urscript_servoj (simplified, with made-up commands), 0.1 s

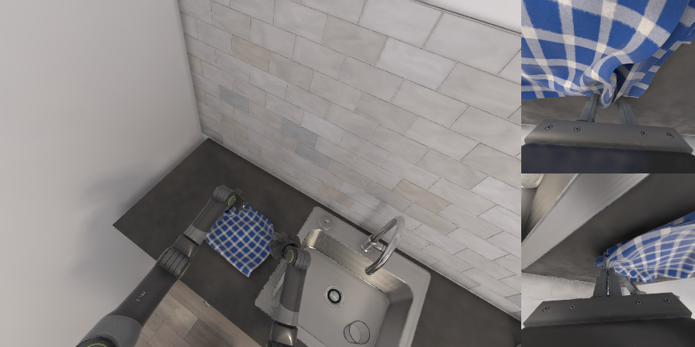R joints 53 -12 54 25 -69 -39, 709 102 230, 38 60 -71, -85 53 0, 2. L joints 52 20 48 20 -73 -3, 772 323 189, 47 -2 -88, 3 100 -1, 35. Torso joints 760. Camera 313 -25 1267, 49 28 -83, 56 -83 6
right: servoj([0.9337, -0.2129, 0.9443, 0.4376, -1.2027, -0.6818])
right: rq_move(250)
left: servoj([0.9086, 0.3448, 0.8355, 0.3428, -1.2666, -0.0539])
left: rq_move(173)
set_torso([0.760])

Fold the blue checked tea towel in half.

right: servoj([0.9337, -0.2131, 0.9446, 0.4369, -1.2024, -0.6810])
right: rq_move(255)
left: servoj([0.9099, 0.3433, 0.8324, 0.3343, -1.2669, -0.0551])
left: rq_move(197)
